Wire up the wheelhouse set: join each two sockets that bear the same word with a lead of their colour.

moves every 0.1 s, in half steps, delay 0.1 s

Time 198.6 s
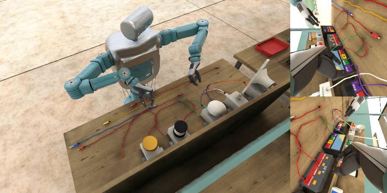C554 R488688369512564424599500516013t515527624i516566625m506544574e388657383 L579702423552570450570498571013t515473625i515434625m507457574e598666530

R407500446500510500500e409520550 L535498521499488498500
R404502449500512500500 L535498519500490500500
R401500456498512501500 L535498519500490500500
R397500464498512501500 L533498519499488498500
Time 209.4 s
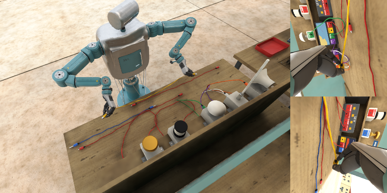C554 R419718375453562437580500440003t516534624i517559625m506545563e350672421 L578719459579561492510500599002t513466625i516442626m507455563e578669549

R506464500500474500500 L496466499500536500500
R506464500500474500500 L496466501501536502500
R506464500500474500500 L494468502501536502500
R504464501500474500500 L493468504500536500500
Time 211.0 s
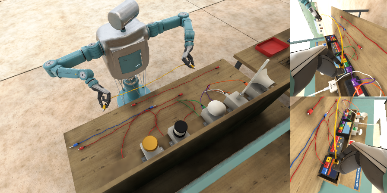C554 R424695377496561421600500495002t517535624i517559625m506545563e334668438 L572698459549562438578500563002t513466625i516442626m507455563e570672573

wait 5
Rt500514496
hold
hold
hold
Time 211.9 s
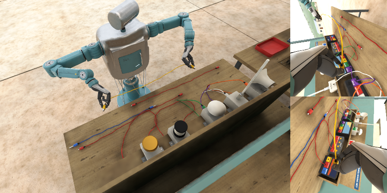C554 R424695377496561421600500495002t517535624i517559625m506545563e334668438 L572698459549562439578500563002t513466625i516442626m507455563e570672573

hold
B504499500
B515494500
B530488501
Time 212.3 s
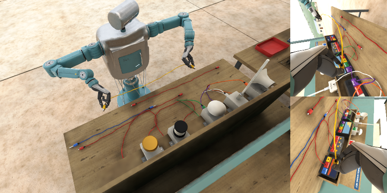C554 R424695376496561421600500495002t516535624i517559625m506545563e334668436 L572698458549561438578500563002t513466625i516442626m507455563e570672570

B542484502
B548482502
B548482501
B542484501
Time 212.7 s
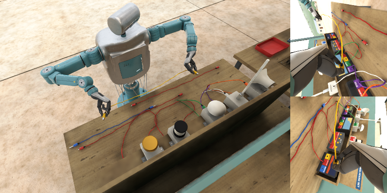C554 R427695356497561421600500496002t516535624i517559625m506545563e337668414 L575698438550562439578500563002t513466625i516442626m507455563e572672550

B530488501
B514494500
L500498506
hold
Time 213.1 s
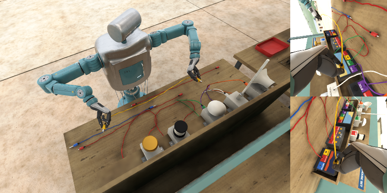C554 R428695343497562421600500496002t516535624i517559625m506545563e338668405 L577698426550562439578500563002t513466625i516442626m507455563e573672541

hold
hold
hold
hold
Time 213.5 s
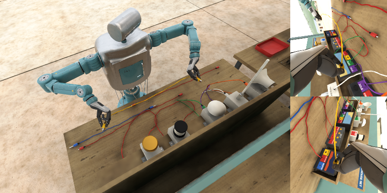C554 R428695345497561421600500496002t516535624i517559625m506545563e338668406 L577698427550562439578500563002t513466625i516442626m507455563e573672541

hold
hold
hold
hold
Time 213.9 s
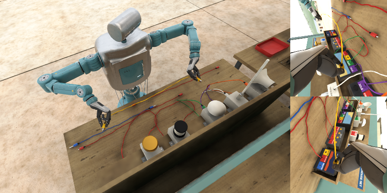C554 R428695345497561421600500496002t516535624i517559625m506545563e338668406 L577698427550562439578500563002t513466625i516442626m507455563e573672541

hold
hold
hold
hold
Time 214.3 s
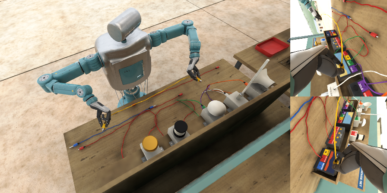C554 R428695345497561421600500496002t516535624i517559625m506545563e338668406 L577698427550562439578500563002t513466625i516442626m507455563e573672541

hold
hold
hold
hold
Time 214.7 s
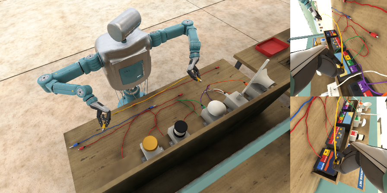C554 R428695345497561421600500496002t516535624i517559625m506545563e338668406 L577698427550562439578500563002t513466625i516442626m507455563e573672541

hold
hold
hold
hold
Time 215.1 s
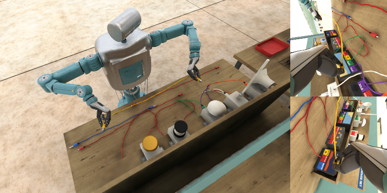C554 R428695345497561421600500496002t516535624i517559625m506545563e338668406 L577698427550562439578500563002t513466625i516442626m507455563e573672541

hold
R502500501499498504500 L493500496503500497500
R505500503497496511500 L483500491506502492500
R510500505496494520500 L470502482511502482500
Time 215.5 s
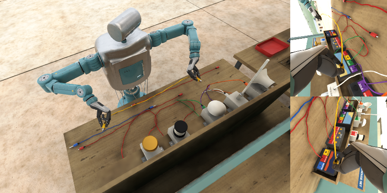C554 R428695345496561421600502497002t516535624i517559625m506545563e339668405 L576698427551562440578498563002t513466625i516442626m507455563e574671540

R514500506496492528500 L459502475516504476500
R515502508496492535500 L453500468517504474500
R515502508494490535500 L452500464519502472500
R515502510492490536500 L451500462519502472500
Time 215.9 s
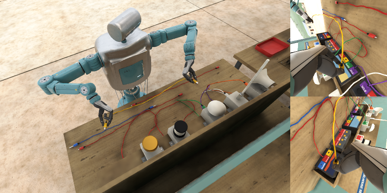C554 R431695346488556418597523502002t516535624i517559625m506545563e345666397 L567698421559559445577478560002t513466625i516442626m507455563e580665526

R515502510494490535500 L450500465519504472500
R516502512494490535500 L449500469519504472500e507456396
R514502512494490535500 L448500472519504472500e497454392
R514502512494490535500 L446500474519504472500
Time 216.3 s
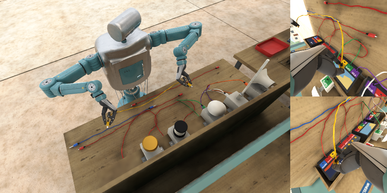C554 R434695348481547414588548507002t516535624i517559625m506545563e353662390 L557698414570552452571454553002t513466625i516442626m507455563e582657504

R514504511494490537500 L445504477521504471500
R514502511494490535500 L446504479521502471500
R514502511494490535500 L444502481519502473500e456456394
R513506509494490535500e551480474 L446504481519504473500
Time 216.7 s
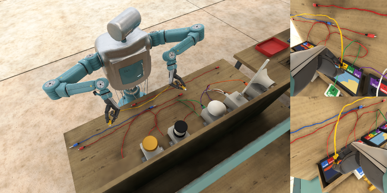C554 R437695351476537410571569510002t516535624i517559625m506545563e364659383 L546698409579543457560433543002t513466625i516442626m507455563e575648480

R516512506494490535500 L453510476519504472500
R517524495492490536500 L463524467519504472500
R520546484494490535500 L478542461519504472500
R524564470494490535500 L493558450519504472500
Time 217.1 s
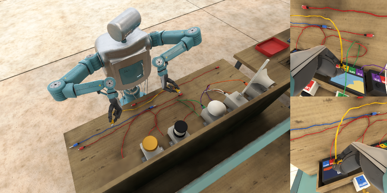C554 R440699351475526407550586510002t516535624i517559625m506545563e375658378 L537702404586531460545416531002t513466625i516442626m507455563e563645460

R528576462494490535500 L504570444519504472500
R529584456494490535500 L512576442519504473500
R530586454494490535500 L516578441519504473500
R531584451493490533500e573532487 L520578440519504473500e454572449
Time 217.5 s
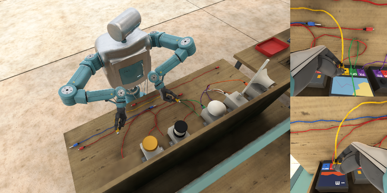C554 R446715342476515404525597509002t516535624i517559625m506545563e390664374 L539716392591519462527405518002t513466625i516442626m507455563e552654446

R532580447495490531500e572530491 L525574438517504474500e463586461
R535568444495492526500 L541566442515504479500e477580478
R539554442497494520500 L553554447510504485500e489566491
R540540446499496511500 L565540458505502490500e503552503
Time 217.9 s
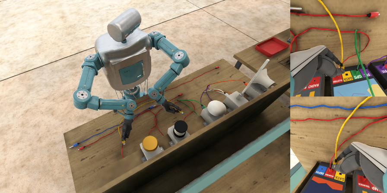C554 R453730330479505402503600505002t516535624i517559625m506545563e405671373 L546730379592507462510401505002t513466625i516442626m507455563e546670440

R538530453500496506500 L570530469505502494500e514536511
R530516466 L559516482
R518510482 L539510492
R508504491 L520504496
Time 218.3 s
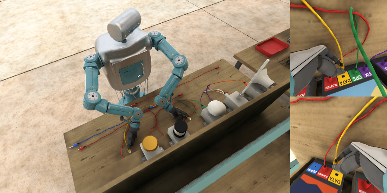C554 R460735322481504402498600504002t516535624i517559625m506545563e413675374 L558735374592505461506400503002t513466625i516442626m507455563e548675442

hold
hold
hold
hold
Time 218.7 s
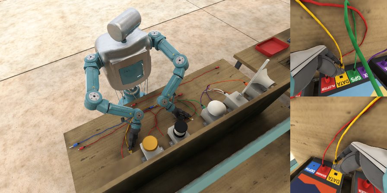C554 R461736321481504402498600505002t516535624i517559625m506545563e413675374 L560736373592505461506400503002t513466625i516442626m507455563e549675442

hold
R499500502 L501500502
L499500502
hold
hold
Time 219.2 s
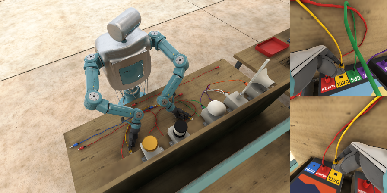C554 R461736321481504402498600505002t516535624i517559625m506545563e413675374 L560736374592505461506400503002t513466625i516442626m507455563e549675442

hold
R504500493 L505500494
R508500485498498501500 L509500487499502498500
R512500478498496501500 L512500476499504498500
R516500470500496500500 L516500468499504498500
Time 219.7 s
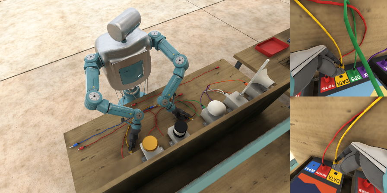C554 R462736319482503402498600504002t516535624i517559625m506545563e414675374 L561736372592504460506400503002t513466625i516442626m507455563e548676442

R516500468499496498500 L516500468
R515500473 L513500473500504500500
R512498478 L510500478
R509498483 L509498483
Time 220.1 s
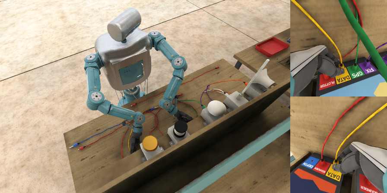C554 R466736313484503401499600503002t516535624i517559625m506545563e417676375 L564736366591504458505400503002t513466625i516442626m507455563e545677440

R507500488 L506498486
R505500490 L503498489
hold
hold
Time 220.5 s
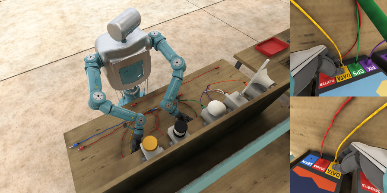C554 R467736311484503401499600504002t516535624i517559625m506545563e418677375 L565736363591504458505400503002t513466625i516442626m507455563e544678440

hold
L503498497
hold
hold
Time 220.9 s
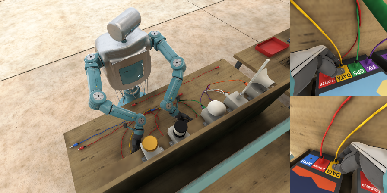C554 R467736311484503401499600504002t516535624i517559625m506545563e418677375 L565736363591504458505400503002t513466625i516442626m507455563e544678440

hold
Rt501517493i502482493 Lt504478492i504521491
R500500494498500499500t502527488i504473487m500500501 L505498496t505468486i506530485
R502500491500500500500t503530486i506470485 L507498494501500502500t506465483i507533482
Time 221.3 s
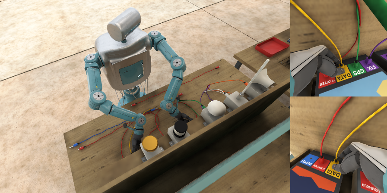C554 R467736311484503401499600503002t516535624i516559625m506545563e418677375 L565736363590504458505400503002t514465625i517442626m507455563e544678440

R505498488t503530486i506469485 L506498492502500501500i505534482
R507496488502500501500i506469484 L509496489502500501500
R506496486502498501500m500500499 L509496487502500501500
R507496481502498501500 L511496486502500501500
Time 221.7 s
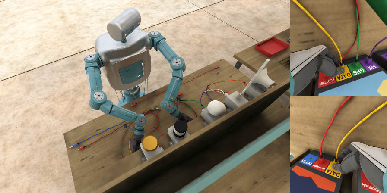C554 R467736310484505401498600505001t517536624i516559625m506545563e419677376 L565736362590506458507400501001t514464624i517442626m507455563e544678439

R508496479502500501500 L512496484504500501500
R508494479502500501500 L513496481504500501500
R508494479502498501500 L515496481502500501500
R508494483 L512496486
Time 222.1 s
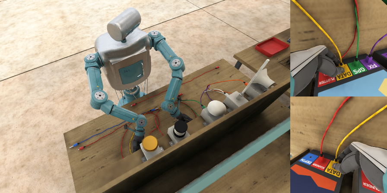C554 R468736309484507402496600508001t518537623i516559625m506545562e421677376 L566736361590509458509400497001t515464624i517441626m507455563e542679439

R508496483500498500500
hold
hold
R503498489495500497500t500522490i504475489 L508500491495500497500t504467485
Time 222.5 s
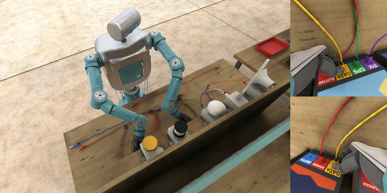C554 R468736309484508402496600509001t518537623i516559625m506545562e421677376 L566735361590509458509400497000t515464624i517441626m507455563e542679439

R502500493493500496500t500508497i501491497 L505502496492500494500t503476490i504526488m500500502
R501502496493500496500t500499500i499500500 L504502499492500494500t501494497i500508496m499501507
R499502496t500499500i499501500 L504502499493500496500t500507500i499494499m499501506
R499502498498498499500t500499500i500502500 L502502499t501509500i500493499m499501509
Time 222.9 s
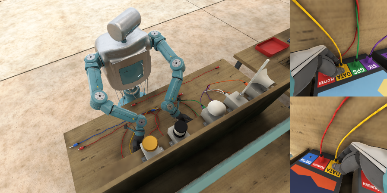C554 R468736309484504401498600505004t519534624i516561626m506545562e420678376 L566736361591504458506400502003t514466624i516440625m506457568e543679439

R498500501t500499500i500502500 L498500501t501509501i499492500m500500507
R498498509501500498500t499495500i499505500m500500502 L491500505500502500500t500505500i499495500
R499496519506502498500t497494500 L480498510498504501500t500501500i499499500m500499503
R493490533510500497500m500499507 L464490519498508501500i500501500m500499502e517480508
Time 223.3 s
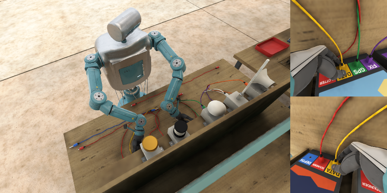C554 R468736311484506401499600506010t518530624i515565626m506545564e419677375 L564736362590504456506400503014t515474624i515433625m506456576e544678440

R484480544515500494500t498497501m500499504 L447482526497512503500e521468508
R468466547518500490500m500499507e440458489 L437468533495514506500
R455454545519500488500m500500505 L436456538493514511500m500500499
R450446550516502485500t499500500m500500505 L440448545491510513500m500500498
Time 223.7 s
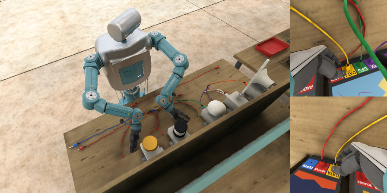C554 R462729320486518403505598518014t516527625i515568626m507543571e407669373 L552729368585505447510401506014t515473624i515434625m506456577e550670442

R453442560514502485500 L445446554494506514500
R462440568512502484500m500500502 L447442560494502514500m500501498
R468440574508502485500 L450440565492498515500m500501499
R471440578506502486500 L453440566492496515500
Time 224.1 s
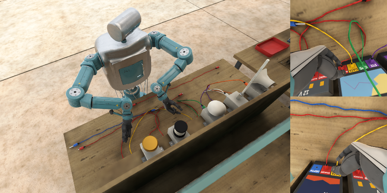C554 R453718335488528405517595526013t515527624i515567626m507543574e390662374 L540718381582511444521403511013t515473624i515434625m506456574e556663447

R470442576504502486500e450472513 L455440568494496514500
R471446569504502484500e448472515 L466446567494494516500
R470454561505502482500 L480452565493492519500
R467466543506504479500 L508466562492492521500
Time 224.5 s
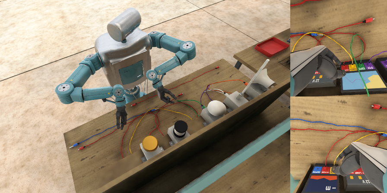C554 R447706350491533406528591529013t515527624i515567626m507543574e379657377 L532707395582518446532407517013t515473624i515434625m506456574e560657453

R464478525506504477500 L537478560490492524500
R463490509508504477500 L565490556491492526500e576500602
R464496498507504475500 L579496554490494528500e575508626
R462500492507504475500 L586500552490494530500
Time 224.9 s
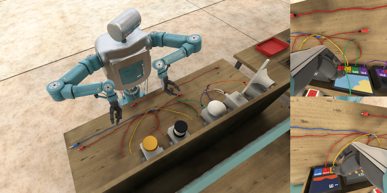C554 R439704353495539408544583533013t515527624i515567626m507543574e364660383 L544704407580530448548416526013t515473624i515434625m506456574e575657473

R460502491508504472500 L590500550490494530500
R458504494508504472500 L589500555490494528500
R458502494509504474500 L587500560490496528500
R460500493511504474500 L583502561490496528500
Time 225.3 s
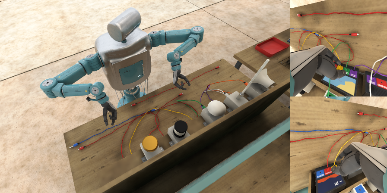C554 R431705351500545411561571536013t515527624i515567626m507543574e349664394 L562705419574543448564431533013t515473624i515434625m506456574e582663507

R463502494512502476500 L576502561491496526500
R472502496508502483500 L558500547493498519500
R482502497505502488500 L536500531495498512500
R493502496 L519502513
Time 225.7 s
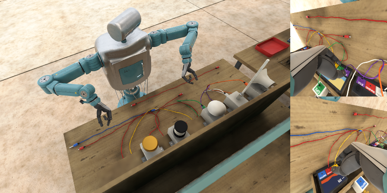C554 R425705350506550414570559539013t515527624i515567626m507543574e340667403 L574705429568550446573443538013t515473624i515434625m506456574e579668529

hold
R500500500 L500500500500500500500
hold
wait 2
B498498500
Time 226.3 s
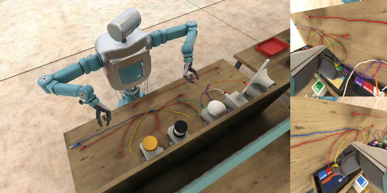C554 R425705350506551414571559539013t515527624i515567626m507543574e340668403 L574705430568550446573443539013t515473624i515434625m506456574e578668530

B495492500
B491484500
B487475500
B482466500
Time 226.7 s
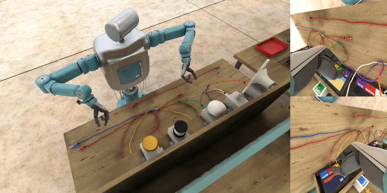C554 R418705350506551414571559539013t515527624i515567626m507543574e333668403 L567705430568550446573443539013t515473624i515434625m506456574e571668531

B478459500
B475453500
B472449500
B470445500
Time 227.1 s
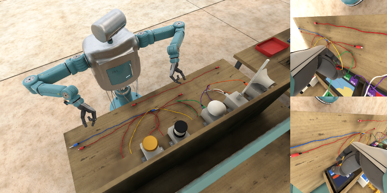C554 R395705350506551414571559539013t515527624i515567626m507543574e310668403 L545705430568550446573443539013t515473624i515434625m506456574e548668531

B468442499
B468441499
B468441500
B469442500
